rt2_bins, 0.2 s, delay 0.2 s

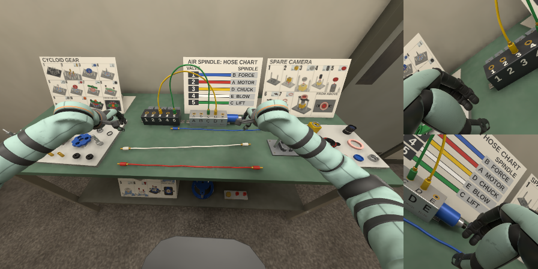R 560 -155 128, 20 10 -98, 97 -15 18, 23, tips 13 21 105, 18 57 106, 3 58 105. L 529 351 131, 21 -7 -98, -95 -24 -18, 23, tips 13 -22 104, 18 -58 105, 4 -58 105. Base. Camera 144 5 516, 67 3 -74, 5 -100 -1

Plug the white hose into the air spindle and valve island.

0 125 123 112 100 140 141 180 128 128 128 128 128 128 128 128 128 123 132 110 153 142 118 181 128 128 128 128 128 128 128 128 128 128 128 128
